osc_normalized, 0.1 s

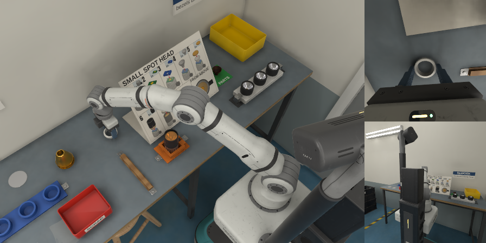R 667 324 21, 1 1 -100, -100 -2 -1, 56. Base. Camera -60 553 1120, 43 -37 -83, -65 -76 1

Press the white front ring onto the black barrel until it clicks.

[0.000, 0.000, 0.000, 0.000, 0.000, 0.000, 0.16, 0.000, 0.000, 0.000]
